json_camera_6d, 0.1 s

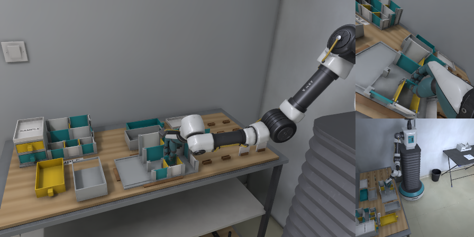R -32 154 1082, -15 89 43, -40 -45 80, 0, tips 15 39 124, 24 54 125, 7 53 126, -10 43 56, -22 41 51. Base. Camera 692, 3 -89 -44
{"arm": {"position": [-0.032, 0.154, 1.082], "rotation": [-0.904, 0.057, -0.424, -0.402, -0.454, 0.795], "gripper": 0.000, "thumb": [0.015, 0.039, 0.124], "index": [0.024, 0.054, 0.125], "middle": [0.007, 0.053, 0.126], "ring": [-0.010, 0.043, 0.056], "little": [-0.022, 0.041, 0.051]}, "base": [0.000, 0.000, 0.000]}

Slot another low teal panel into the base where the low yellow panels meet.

{"arm": {"position": [-0.032, 0.161, 1.085], "rotation": [-0.903, 0.056, -0.425, -0.402, -0.455, 0.795], "gripper": 0.000, "thumb": [0.016, 0.052, 0.120], "index": [0.023, 0.048, 0.123], "middle": [0.006, 0.044, 0.122], "ring": [-0.010, 0.043, 0.056], "little": [-0.021, 0.040, 0.052]}, "base": [0.000, 0.000, 0.000]}
